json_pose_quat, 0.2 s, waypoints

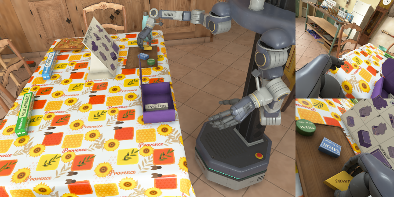R 424 -617 803, 0 0 -100, 94 33 0, 45, tips 16 15 125, 21 74 125, 4 74 125, -13 73 122, -28 71 109. L 394 320 930, 57 -65 -50, -75 -66 0, 96, tips 15 12 123, 21 -106 124, 4 -106 125, -12 -107 122, -28 -105 102. Base. Camera 826 941 1593, -18 -76 -62, -95 30 -8
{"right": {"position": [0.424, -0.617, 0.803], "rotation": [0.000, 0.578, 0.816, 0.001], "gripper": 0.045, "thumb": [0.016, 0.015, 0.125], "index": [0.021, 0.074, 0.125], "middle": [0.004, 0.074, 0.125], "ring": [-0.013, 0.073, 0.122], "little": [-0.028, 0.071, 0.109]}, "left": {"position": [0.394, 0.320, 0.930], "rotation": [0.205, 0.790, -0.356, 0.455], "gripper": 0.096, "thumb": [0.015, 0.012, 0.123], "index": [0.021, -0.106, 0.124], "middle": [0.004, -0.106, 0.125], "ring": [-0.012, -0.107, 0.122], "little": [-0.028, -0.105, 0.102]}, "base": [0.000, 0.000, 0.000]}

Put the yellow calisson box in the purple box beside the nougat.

{"right": {"position": [0.426, -0.604, 0.844], "gripper": 0.030, "thumb": [0.016, 0.027, 0.123], "index": [0.021, 0.068, 0.124], "middle": [0.004, 0.071, 0.125], "ring": [-0.013, 0.070, 0.121]}, "left": {"position": [0.394, 0.321, 0.930], "ring": [-0.012, -0.106, 0.122], "little": [-0.028, -0.104, 0.102]}}
